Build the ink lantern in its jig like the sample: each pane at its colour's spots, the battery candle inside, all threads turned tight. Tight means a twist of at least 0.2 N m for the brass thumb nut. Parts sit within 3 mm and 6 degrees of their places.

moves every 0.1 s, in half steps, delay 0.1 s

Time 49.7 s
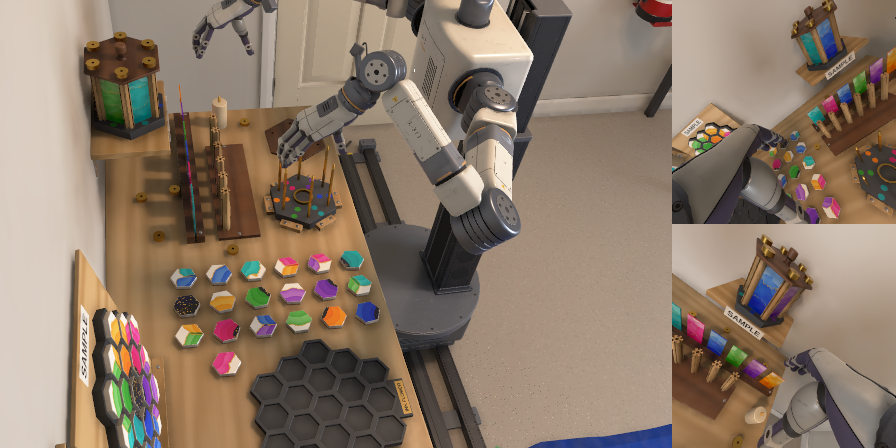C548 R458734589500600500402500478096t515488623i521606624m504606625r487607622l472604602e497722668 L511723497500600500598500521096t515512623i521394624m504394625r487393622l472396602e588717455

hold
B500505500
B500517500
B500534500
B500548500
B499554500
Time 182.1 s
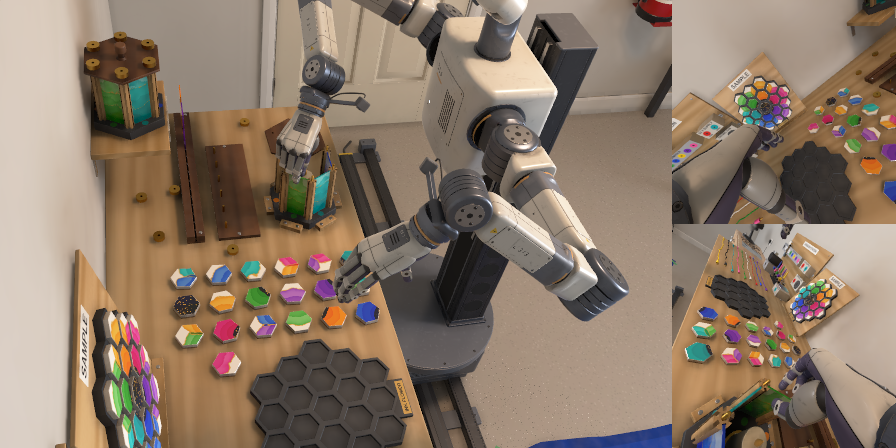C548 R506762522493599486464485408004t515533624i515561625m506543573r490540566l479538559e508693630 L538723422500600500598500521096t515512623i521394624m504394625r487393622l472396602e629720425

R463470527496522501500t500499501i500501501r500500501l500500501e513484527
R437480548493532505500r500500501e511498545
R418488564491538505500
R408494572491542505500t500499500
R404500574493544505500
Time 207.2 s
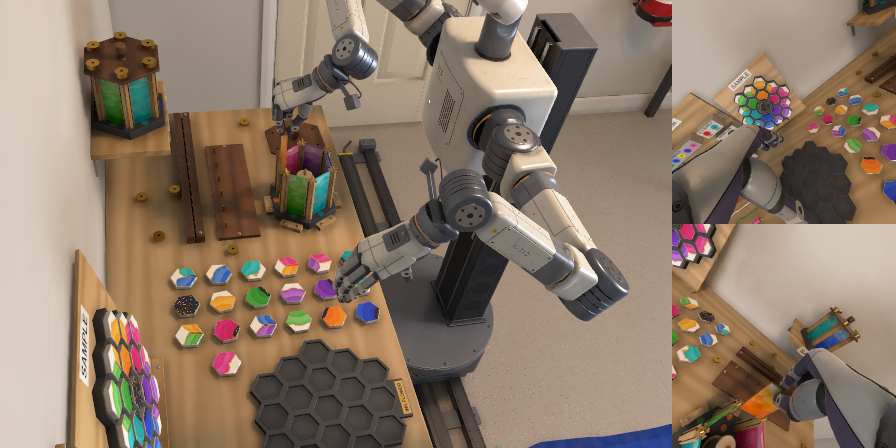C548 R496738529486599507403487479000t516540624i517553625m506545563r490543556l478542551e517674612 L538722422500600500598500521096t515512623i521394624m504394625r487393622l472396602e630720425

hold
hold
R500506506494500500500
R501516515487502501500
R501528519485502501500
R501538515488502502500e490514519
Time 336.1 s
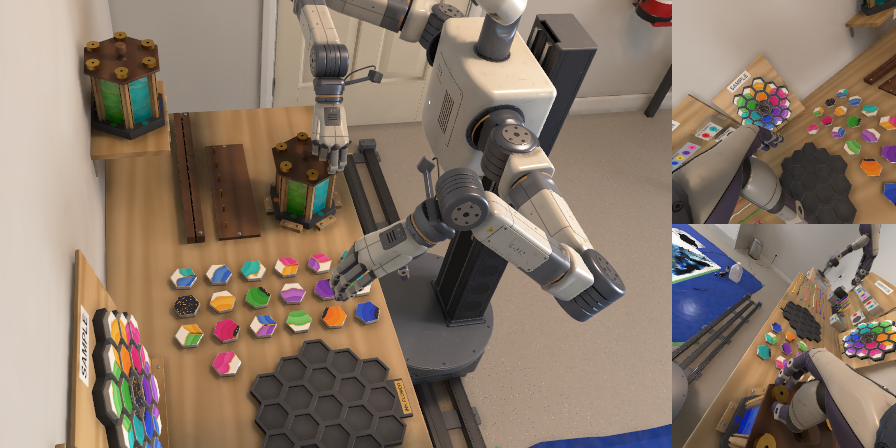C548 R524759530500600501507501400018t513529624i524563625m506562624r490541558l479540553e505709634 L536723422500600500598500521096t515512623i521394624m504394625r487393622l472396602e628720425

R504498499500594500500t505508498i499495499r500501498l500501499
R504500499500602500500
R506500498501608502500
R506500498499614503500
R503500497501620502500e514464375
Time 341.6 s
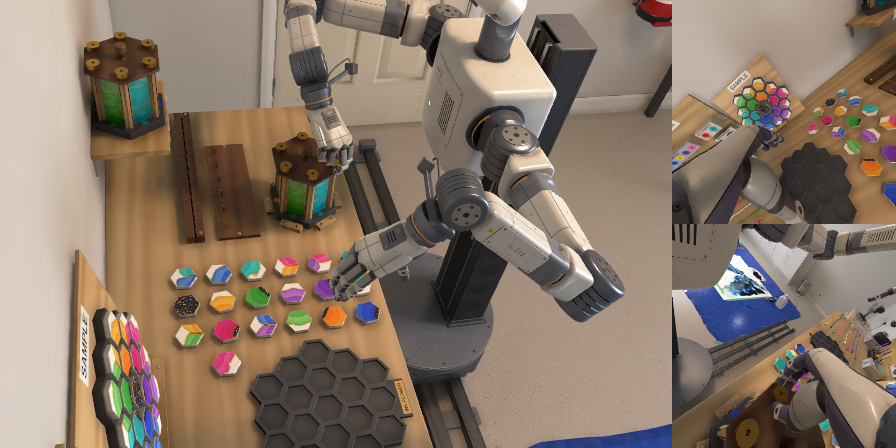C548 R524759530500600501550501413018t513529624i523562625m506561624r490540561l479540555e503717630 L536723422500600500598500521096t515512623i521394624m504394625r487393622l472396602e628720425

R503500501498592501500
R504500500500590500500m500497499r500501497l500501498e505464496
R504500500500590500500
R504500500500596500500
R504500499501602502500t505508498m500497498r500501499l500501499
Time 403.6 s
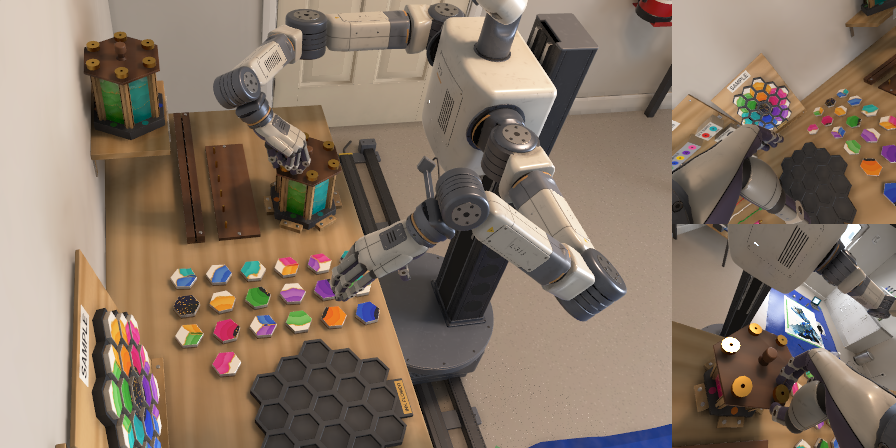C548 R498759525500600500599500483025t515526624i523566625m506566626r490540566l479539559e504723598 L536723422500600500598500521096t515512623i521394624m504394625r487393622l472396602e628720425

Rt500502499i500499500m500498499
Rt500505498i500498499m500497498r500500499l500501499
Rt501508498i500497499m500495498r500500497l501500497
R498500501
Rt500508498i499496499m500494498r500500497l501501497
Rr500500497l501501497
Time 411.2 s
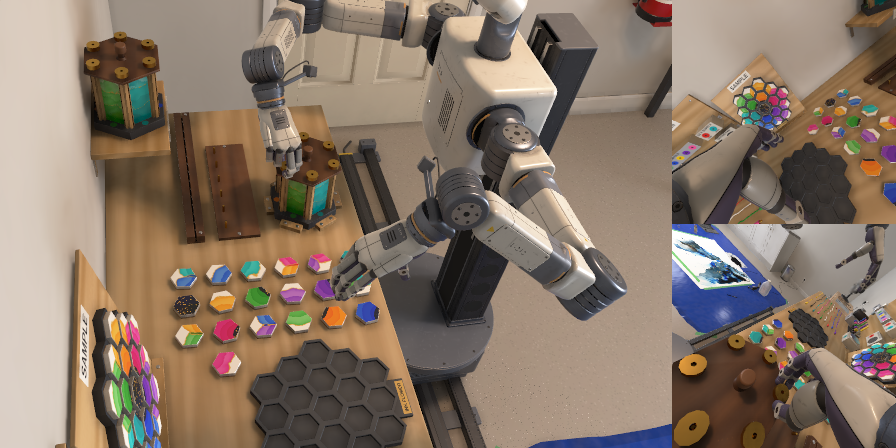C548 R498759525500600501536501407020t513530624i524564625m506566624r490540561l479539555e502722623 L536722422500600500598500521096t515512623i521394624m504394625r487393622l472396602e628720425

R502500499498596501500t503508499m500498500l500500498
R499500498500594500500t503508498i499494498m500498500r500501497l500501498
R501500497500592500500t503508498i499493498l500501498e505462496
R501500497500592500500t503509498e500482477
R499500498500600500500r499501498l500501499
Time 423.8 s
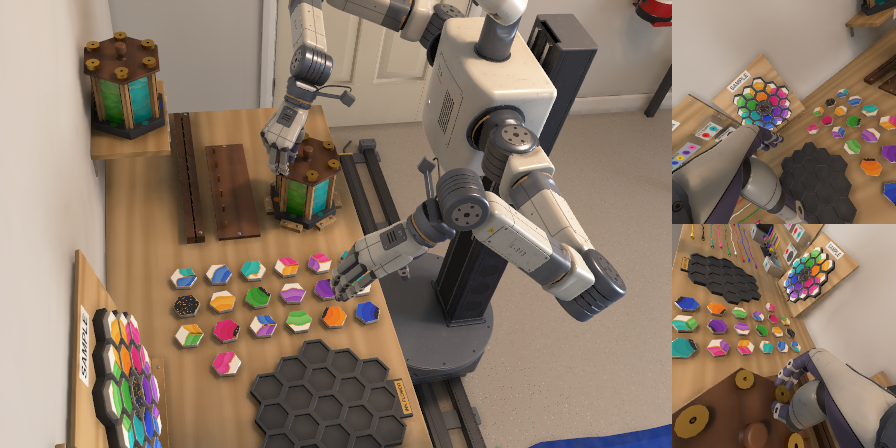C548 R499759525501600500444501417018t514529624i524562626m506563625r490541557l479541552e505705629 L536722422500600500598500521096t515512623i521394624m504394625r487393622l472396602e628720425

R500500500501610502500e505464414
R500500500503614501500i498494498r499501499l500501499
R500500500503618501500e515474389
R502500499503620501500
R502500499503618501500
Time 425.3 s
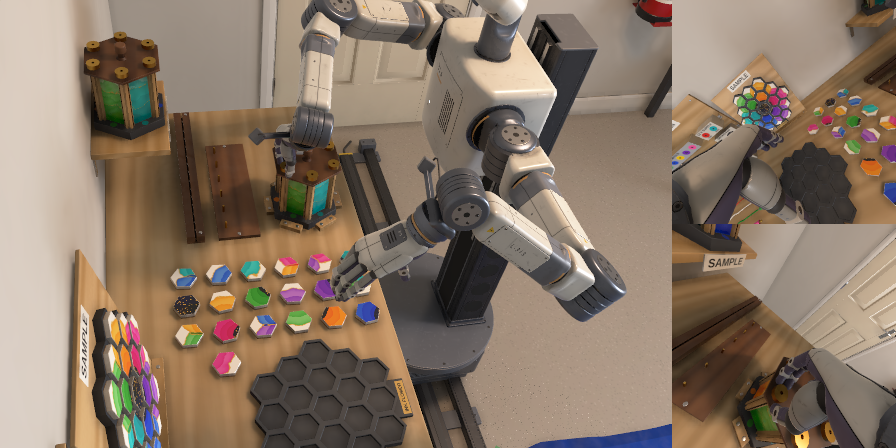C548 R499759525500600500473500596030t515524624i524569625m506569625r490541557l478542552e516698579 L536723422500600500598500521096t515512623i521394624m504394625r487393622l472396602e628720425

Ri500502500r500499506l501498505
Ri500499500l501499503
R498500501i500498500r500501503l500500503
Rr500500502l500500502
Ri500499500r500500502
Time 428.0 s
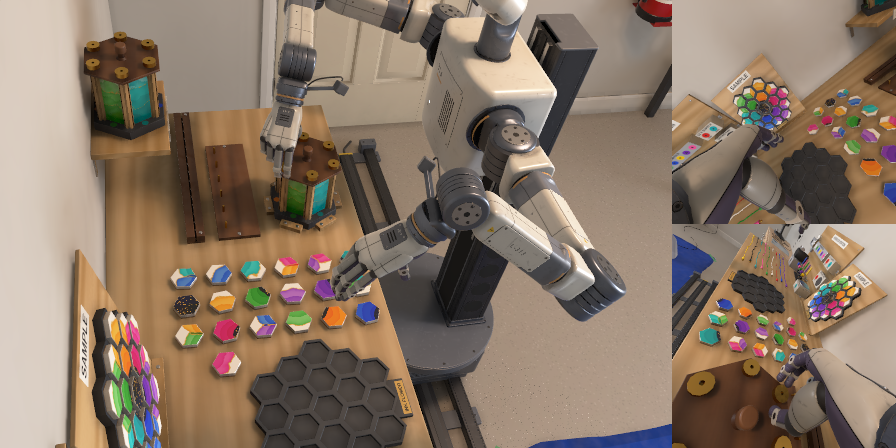C548 R498759525500600501487501401034t515522624i524571625m506571625r490540566l478539560e504711631 L536722422500600500598500521096t515512623i521394624m504394625r487393622l472396602e628720425

R498502501500394500500
R498502501500390500500
R502500499500386500500t500504500i500495500m500496500
R501500497500384500500t500509500
R501500497500384500500t500504500i500495500m500496500
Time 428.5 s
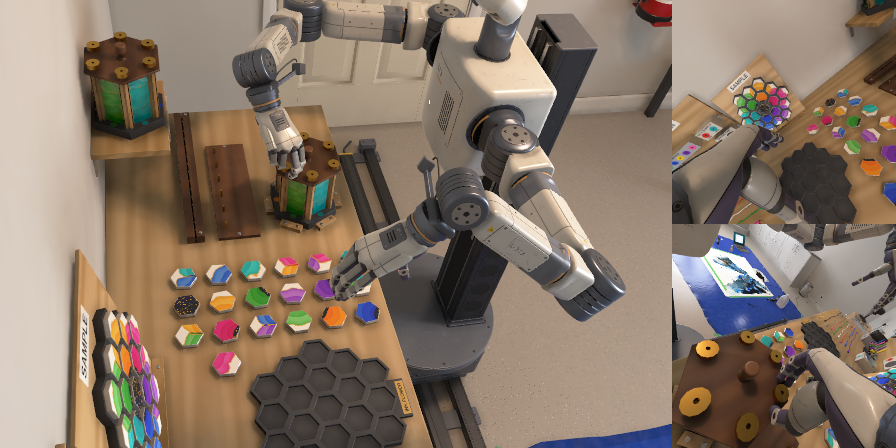C548 R498759525500600501569500428033t515523624i524571625m506570625r490540566l478539560e502725616 L536722422500600500598500521096t515512623i521394624m504394625r487393622l472396602e628720425

R500500500500402500500t500503500i500495500m500496500e515484400
R500500500501424502500t500498500i500495500m500496500e516466425
R498500501501476502500i500499500m500498500
R500500500501528502500t500504499i500499499r500500499l501500499e493488526
R499502503501574502500t501509498i499497499m500498499r500500497l501500497 Le500500500
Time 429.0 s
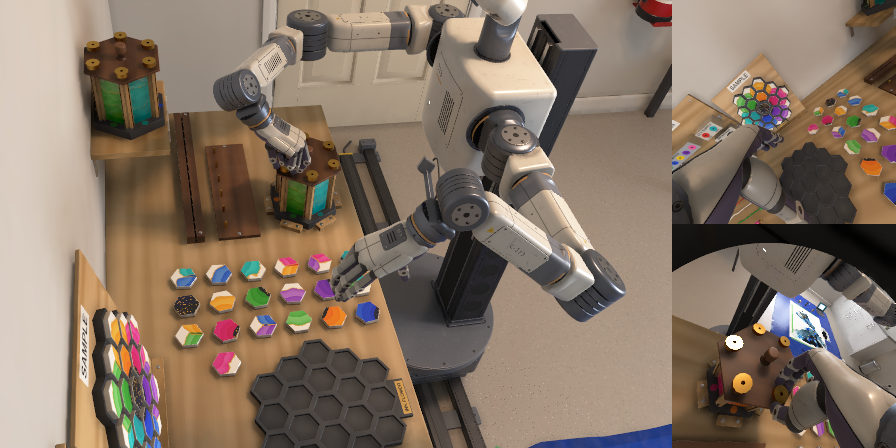C548 R498759525501600500600499491022t515527624i524563625m506564625r490540566l478539560e505722596 L536723422500600500598500521096t515512623i521394624m504394625r487393622l472396602e628720425

R497500503501600502500t501508499i499497499
R499500503500612500500t501507499i499496499r500500497
R500500500500616500500t501506499i499495499m500497499r500500497l501501497
R500500500498614501500
R500500500498610501500i499495499r500500497
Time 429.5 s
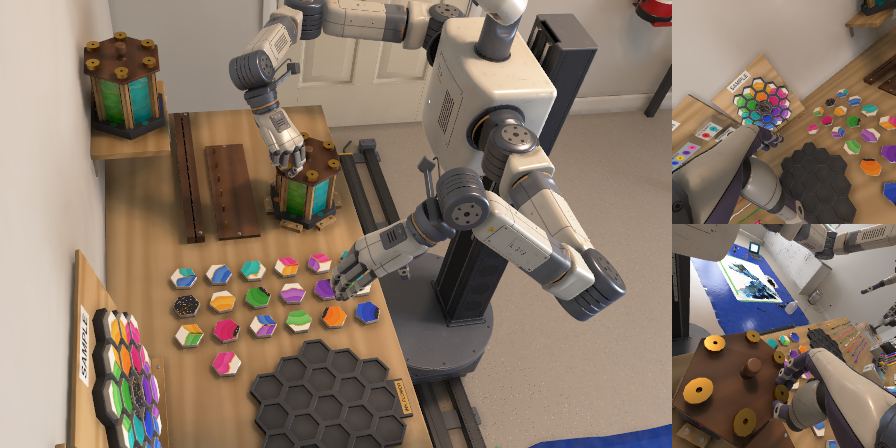C548 R498759525500600501562501422019t514530624i524564625m506564625r490540562l479539556e502721618 L537722422500600500598500521096t515512623i521394624m504394625r487393622l472396602e628720425

R500500500498604501500t502508498i499494498m500496499r500501497l500500498
R500500500498598501500l500500498
R500500500498594501500
R500500500500590500500r500501498l500501498e504468494
R500500500500594500500
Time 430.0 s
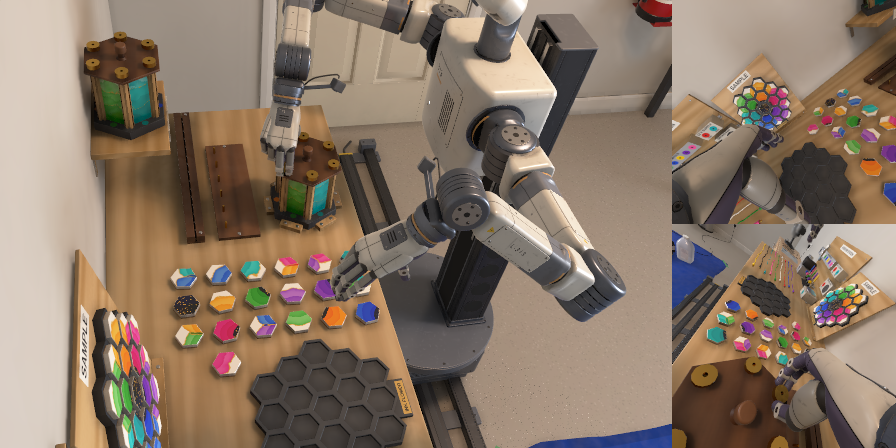C548 R498759525500600500481500402018t514530624i524563625m506563625r490541558l479540553e504710631 L537723422500600500598500521096t515512623i521394624m504394625r487393622l472396602e628720425

R500500500500600500500
R500500500500608500500t503508499i499494499r499501499l500501499
R499500498500614500500
R499500498500616500500
R500500500500616500500e511482395
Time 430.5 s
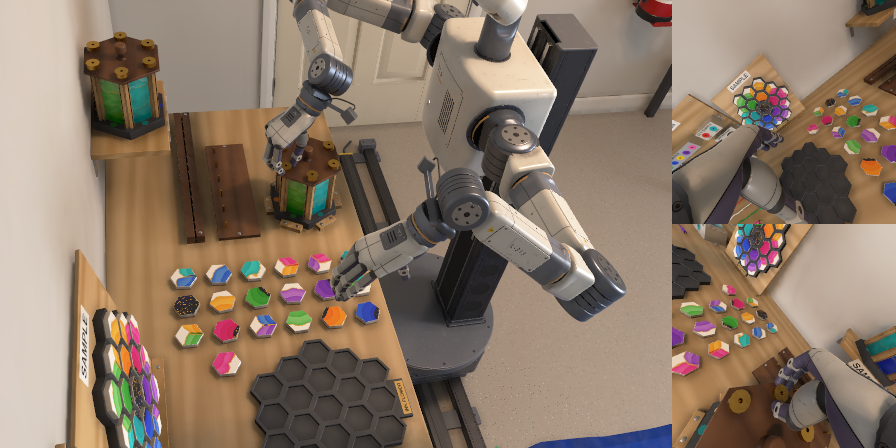C548 R498759525500600501418501443018t514530624i524564625m507563625r490542557l478541551e504703619 L537722422500600500598500521096t515512623i521394624m504394625r487393622l472396602e628720425

R500500500500616500500
R500500500500616500500e526476396
R500500500502616499500e530480400
R500500500502616499500
R500500500502614499500t502508497i499495498m500498499r500501499e524516422
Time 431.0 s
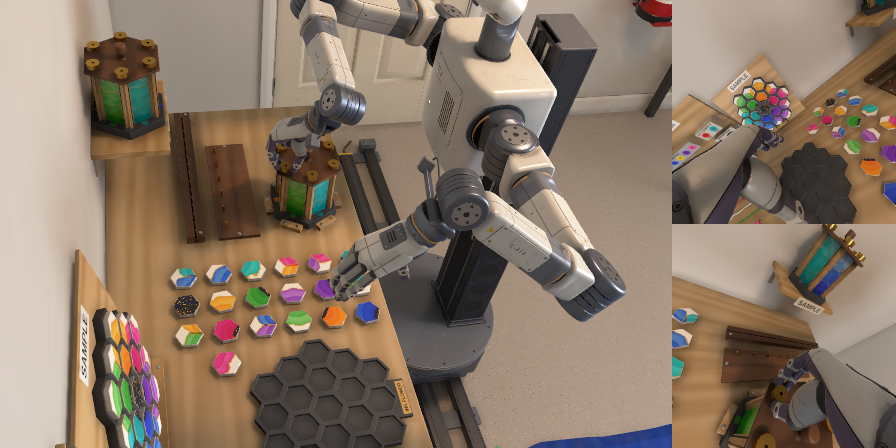C548 R498759525500600500411500546018t514529625i524563625m506563625r490542556l478542551e509698594 L536722422500600500598500521096t515512623i521394624m504394625r487393622l472396602e628720425

R500500500500602500500t501503499i499498499m500499499e526502434
R500500500501580502500t500499500i500501500m500501500r500499500e527486453
R500500500501550502500t502497500i500503500m500503500r500499500
R498500501500522500500t502496500i500505500m500505500e508492488
Rt502493500i500508500m500508500r500500503l500500502
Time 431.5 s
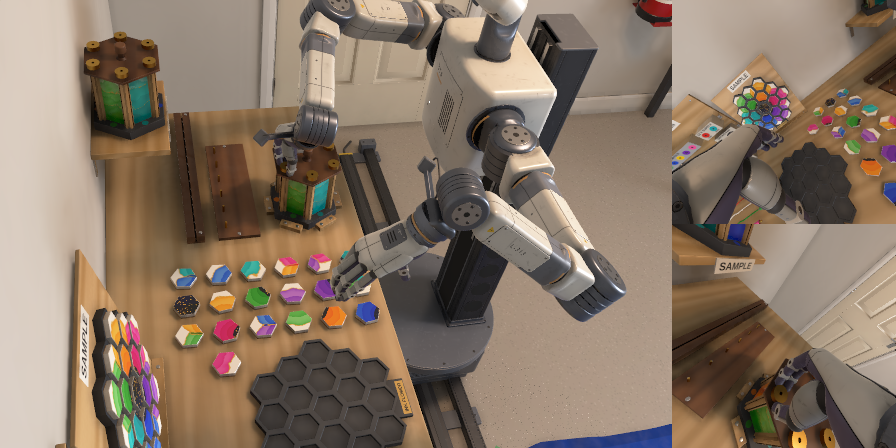C548 R499759525500600501468499595022t513528624i524564625m507564625r490542556l478542551e515699580 L537723422500600500598500521096t515512623i521394624m504394625r487393622l472396602e628720425

Rt501495500m500506500r500499503l500499503
Ri500504500r500499507l501498506
R500500500500492500500l500499504
R500500500500470500500m500500501e491506514
R500500500500444500500r500500502l500500502
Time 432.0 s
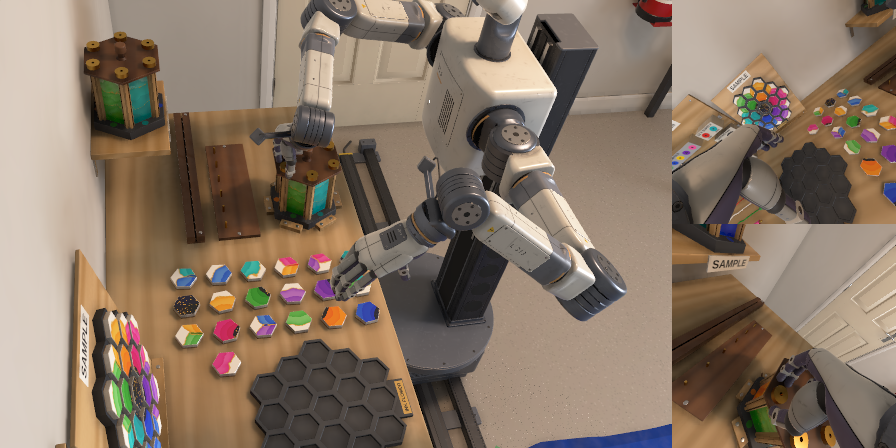C548 R498759525500600500469500595035t515522624i524572625m507571625r490540562l478540556e515698580 L537722422500600500598500521096t515512623i521394624m504394625r487393622l472396602e628720425

R500500500500414500500r500500502e478500549
R500500500498394501500r500500502e472500567
R500500500498384501500r500500502l501500501e475486580
R500500500500384500500l501500501
R500500500500382500500
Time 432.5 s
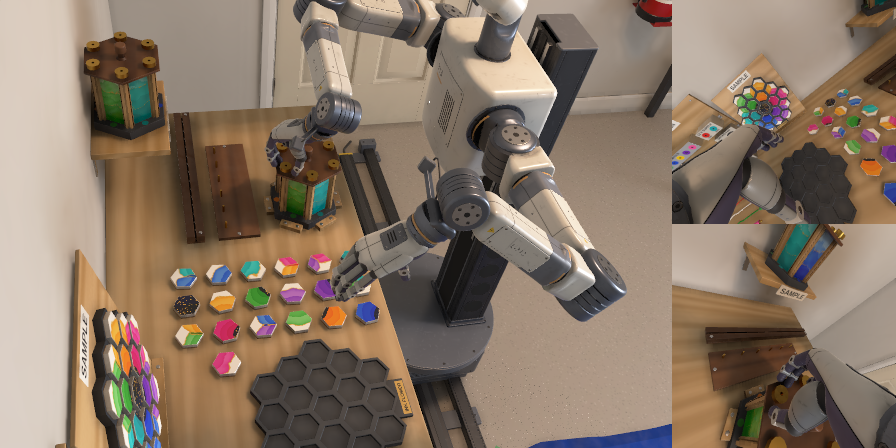C548 R498759525500600500414500551035t515522624i524572625m507571625r490540565l478540558e510697593 L536722422500600500598500521096t515512623i521394624m504394625r487393622l472396602e628720425

R500500500499382498500l500499501
R501500502499384498500
R499500503500384500500
R500500500500388500500e492534595
R498500501500392500500
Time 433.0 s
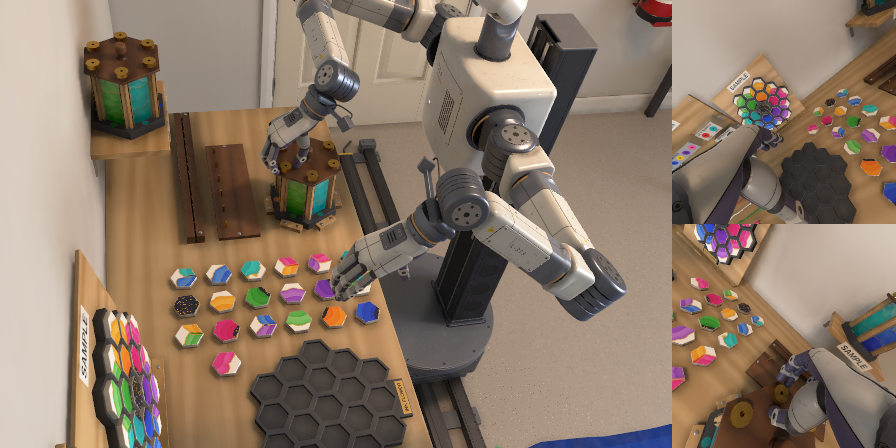C548 R499759525500600501411501454035t515522624i524572625m507571626r490540566l478539559e505700618 L536722422500600500598500521096t515512623i521394624m504394625r487393622l472396602e628720425

R497500499499398498500
R497500499497406499500
R497502499497410499500
R498502501499410498500
R499500498499410498500t500503500i500497500m500498500e489580476
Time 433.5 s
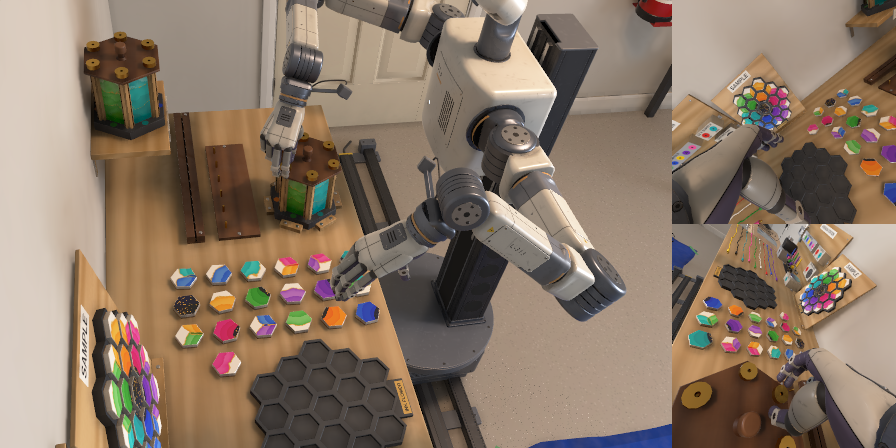C548 R498759525499600500477500403035t515522624i524572625m507571626r490540566l478539559e504710631 L536722422500600500598500521096t515512623i521394624m504394625r487393622l472396602e628720425

R499500498500402500500t500506499m500496499e488594453 Le500500500
R500502500500390500500t500502500i500498500m500498500
R498500501500400500500t501508499i499497500m500495499r500500499
R502502499500418500500t500499501i500499500m500501500r500499500
R502500499500450500500r500499500
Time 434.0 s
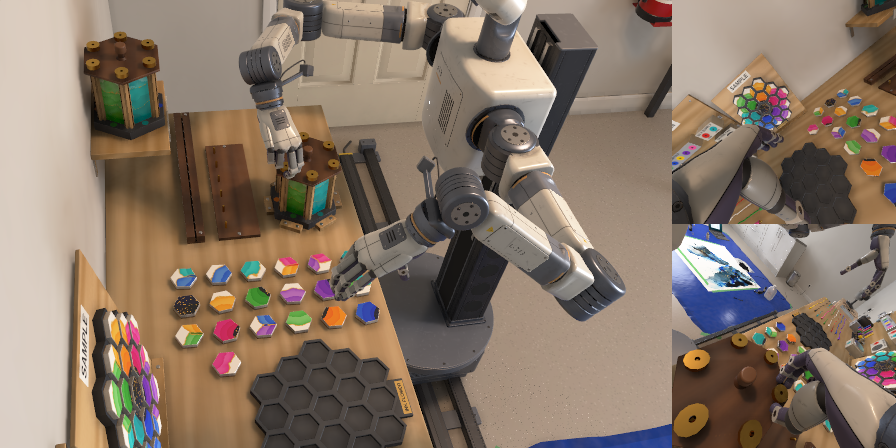C548 R498759525500600500557500418027t515526624i524569625m507568625r490540566l478539559e502727619 L536722422500600500598500521096t515512623i521394624m504394625r487393622l472396602e628720425

R500500500500478500500i500501500r500500501
Ri500501500
Rt500503500i500497500m500497500
Rt500506500i500489500m500489500
hold
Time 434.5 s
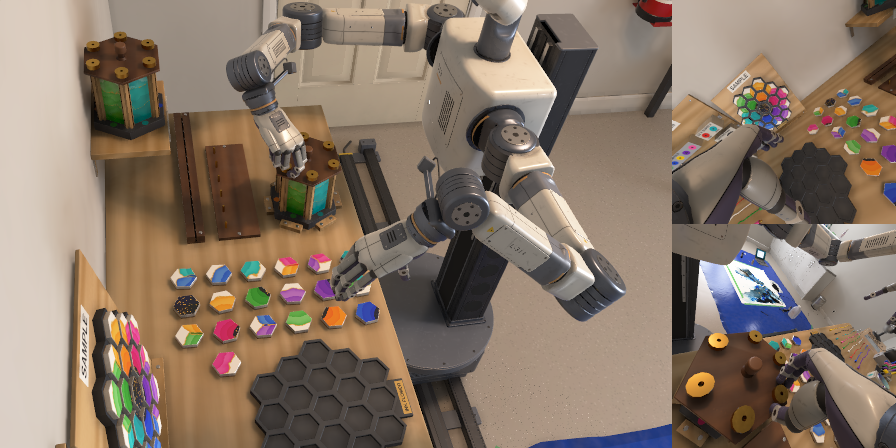C548 R498759525500600500574500432028t515525625i524568625m507569625r490540567l478539559e502727614 L536722422500600500598500521096t515512623i521394624m504394625r487393622l472396602e628720425

Rt500505500i500495500m500495500
Rt500505499m499498499r500500499
Rt501518494i498494497m499494496r500500497l501501498
Rt503528489i497487495m499488494
Rt503531487i497484494m499485493r500500497l501501497
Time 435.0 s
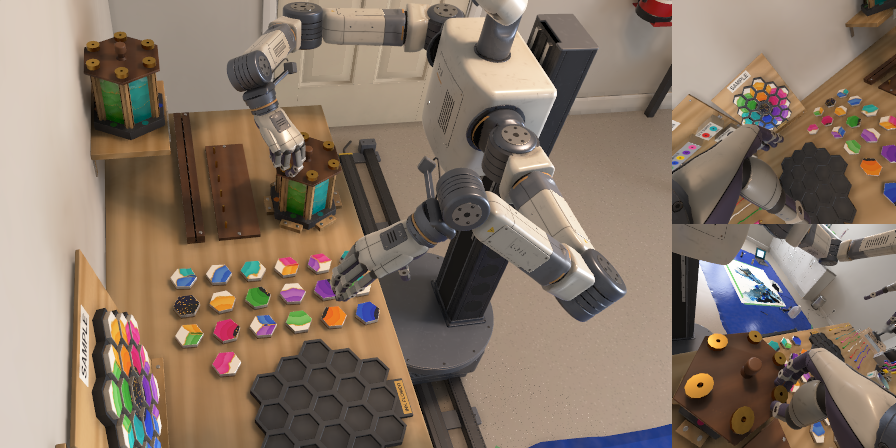C548 R498758525500600500573500432019t515529625i524562626m506563626r490540566l478539559e502727614 L537722422500600500598500521096t515512623i521394624m504394625r487393622l472396602e628720425

R502500499500502500500i497483494m500484493r500500497
R502500499500526500500r500500497l500500498
R499500498500560500500m500485493r500500497l500500498e499488554
R500500500500582500500r500500497l500500498
R498500501500586500500
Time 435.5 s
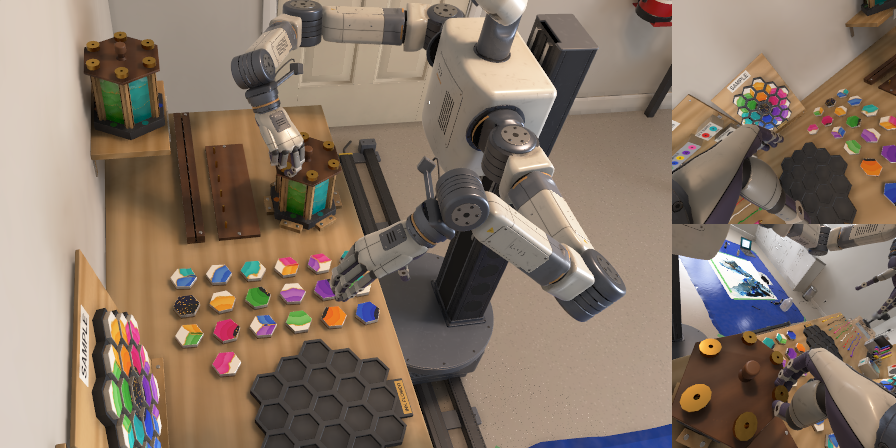C548 R498759525500600500566500424016t514531624i524561625m507562625r490540562l479540556e502727618 L536723422500600500598500521096t515512623i521394624m504394625r487393622l472396602e628720425

R497500499498562501500t507530487r500501497l500501498
R497500499498530501500
hold
Rr500501498l500501498
hold
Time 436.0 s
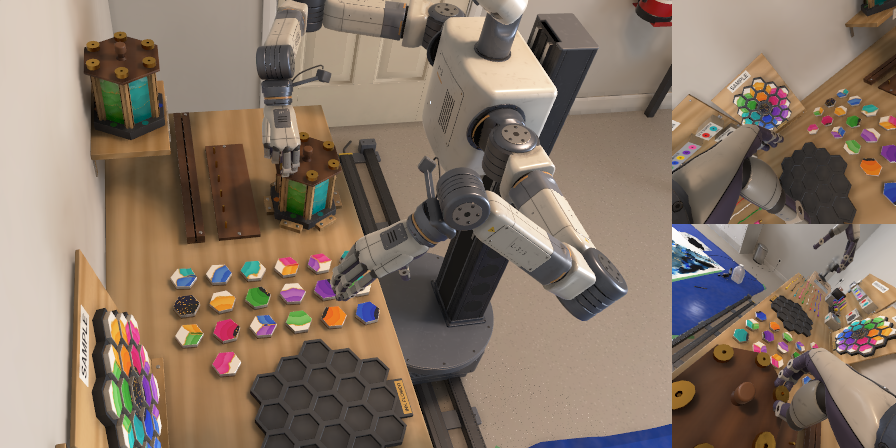C548 R499759525500600500522499402016t512531624i524561625m506563625r490541558l478541553e502724628 L537722422500600500598500521096t515512623i521394624m504394625r487393622l472396602e628720425

R497500499502510499500
R497500499502536499500t509530487r499502499
R497500499501548502500
R497500499499534503500e502476512
R497500499500514500500t511530487
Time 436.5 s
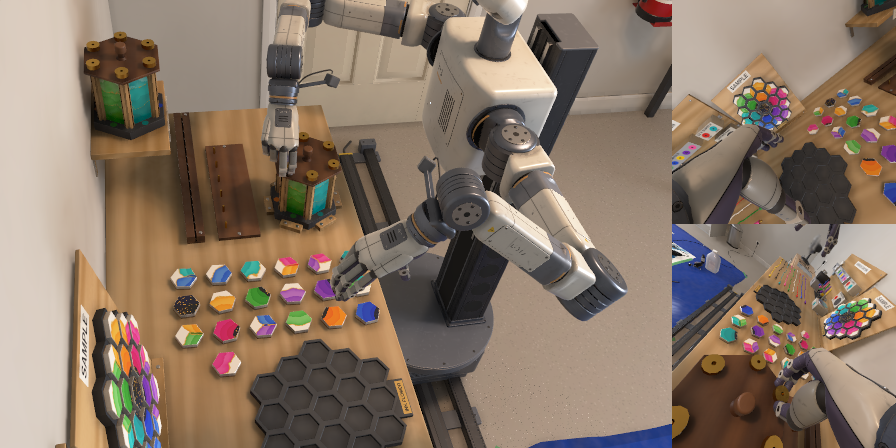C548 R499759525500600500500500400016t511531624i524561625m506562625r490543556l478542551e503721630 L537722422500600500598500521096t515512623i521394624m504394625r487393622l472396602e628720425

hold
hold
R498500501500528500500
R500500500500550500500t512531487
R500500500501544502500
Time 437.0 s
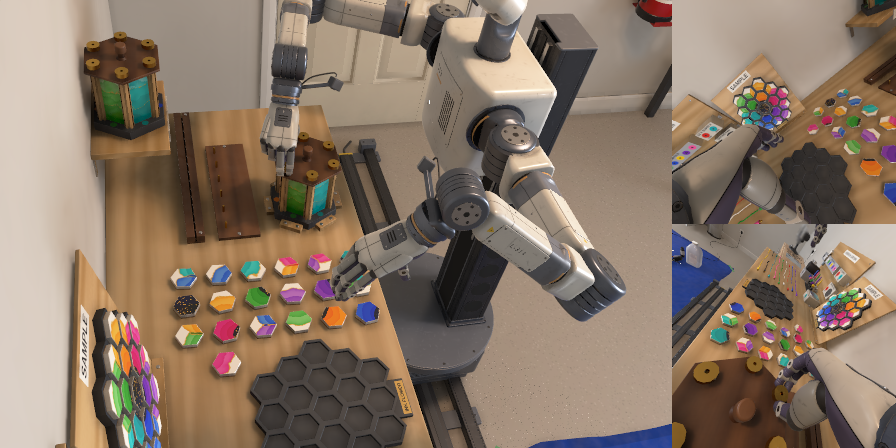C548 R498759525500600500487500401015t511531624i524561625m506562625r490543556l478542551e503719631 L536722422500600500598500521096t515512623i521394624m504394625r487393622l472396602e628720425

hold
R500500500500506500500t515531487i497484493
hold
hold
hold
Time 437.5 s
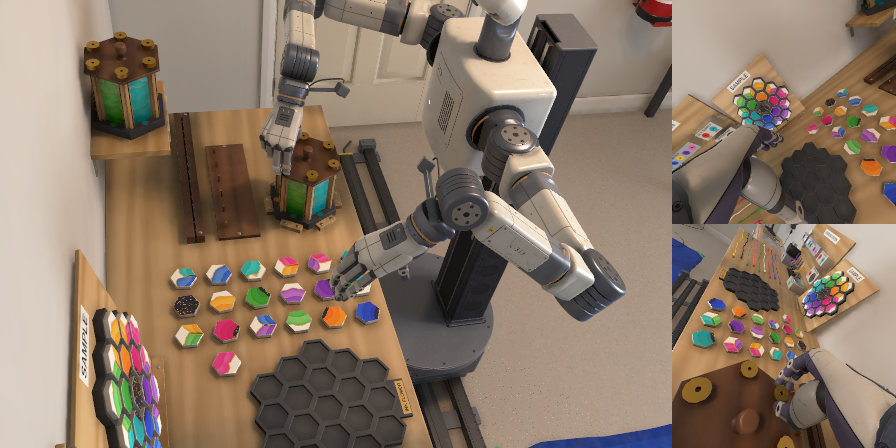C548 R498759525500600499474499404015t512531624i523562625m506562625r490543556l478542551e503716631 L536722422500600500598500521096t515512623i521394624m504394625r487393622l472396602e628720425

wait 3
R502498499t515531487i497483494
hold
hold
R504500499500522500500
R504500499500540500500
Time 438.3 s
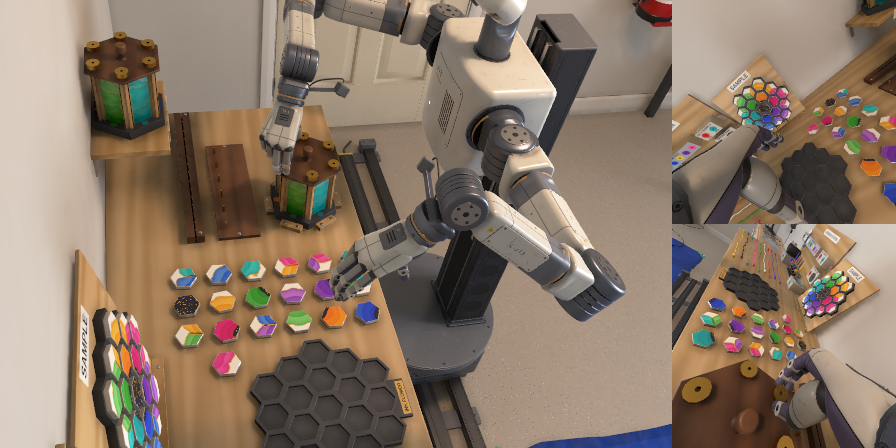C548 R498759525500600500474500404016t513531624i523562626m506561625r490543556l478542551e503716631 L536723422500600500598500521096t515512623i521394624m504394625r487393622l472396602e628720425

R504498499500536500500
hold
Rt516532486i498482493m499486494
hold
hold
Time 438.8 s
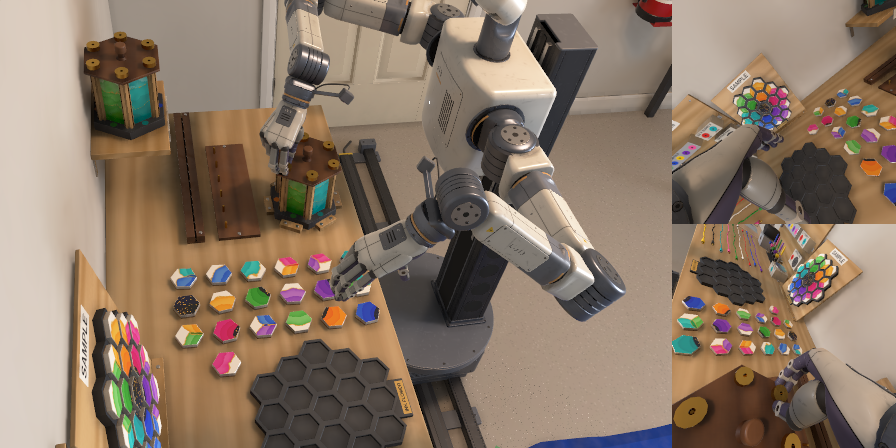C548 R498759525500600500456500410016t513531624i524562626m506561625r490543556l478542551e503714630 L536723422500600500598500521096t515512623i521394624m504394625r487393622l472396602e628720425

R504500499500522500500
R504500499500540500500e501476485
R506498498500536500500
Rt515531486i496481492m500491495
hold
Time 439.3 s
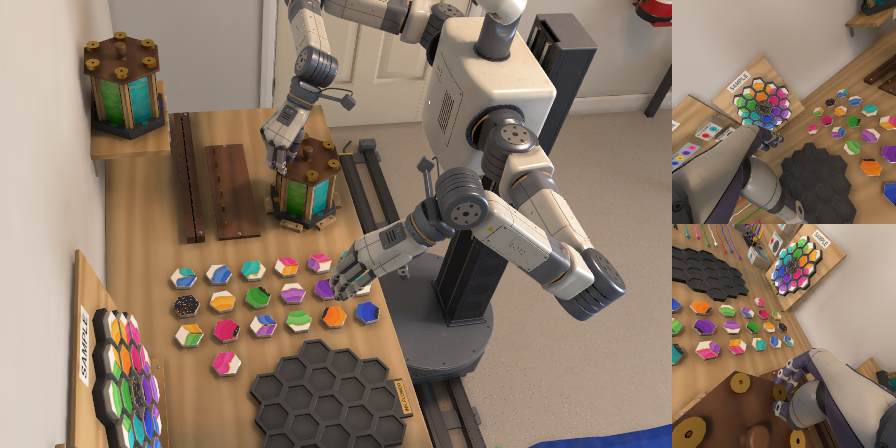C548 R498759525500600500440500420014t512532624i525562626m505559624r490543556l478542551e503711628 L536722422500600500598500521096t515512623i521394624m504394625r487393622l472396602e628720425

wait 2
Rt509516495i497490497m500495498
Rt500499500i500499500m500499500
Rt500498500i500502500m500502500
R505500496t501496500i500504500m500504500
Rt503493500i500508500m500508500r500499502l500499501
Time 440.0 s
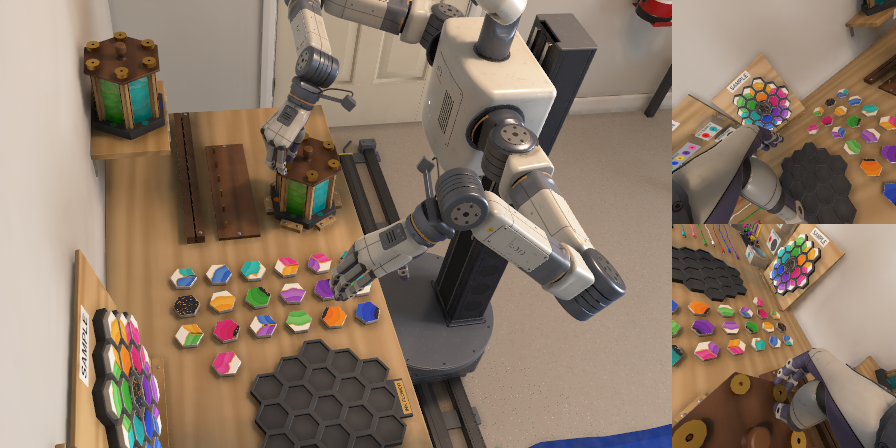C548 R498759525500600500439500421018t511529624i526564626m505561624r490543556l478542551e503711628 L536723422500600500598500521096t515512623i521394624m504394625r487393622l472396602e628720425

Rt504493500i499507499m501510500r501497503l501497503
Rt503495500i498504499m501509500r500499505l500499504
R500500500t502499501i498501500m501503501r500499503l501499503
Rr500501505l500501504
Rr500499505l501499505
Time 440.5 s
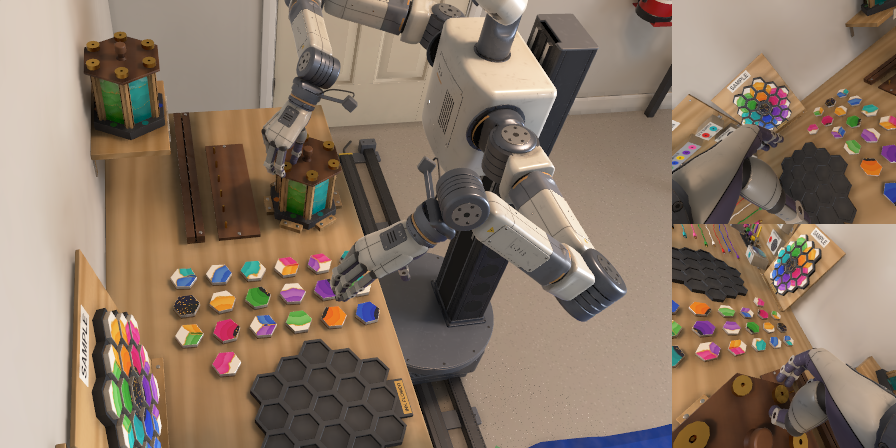C548 R498759525500600500439500421034t515522624i524571625m506572625r490541560l478540555e503711628 L536723422500600500598500521096t515512623i521394624m504394625r487393622l472396602e628720425

R500490500t500501500i500499500m500499500r500499505
R500474500
R498466505502480499500t500499500i500501500m500501500
R498470516502446499500
R494480528500418500500
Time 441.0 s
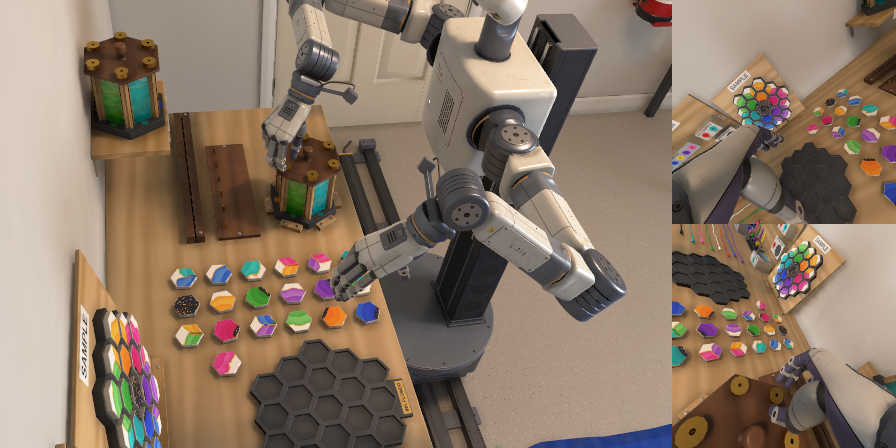C548 R498754525500600501446501416032t515523625i524570625m507571625r490540566l479539559e504709628 L537723422500600500598500521096t515512623i521394624m504394625r487393622l472396602e628720425

R492488535498406501500
R493494537500402500500
R493498537500398500500
R492502535500396500500
R491506538499394498500
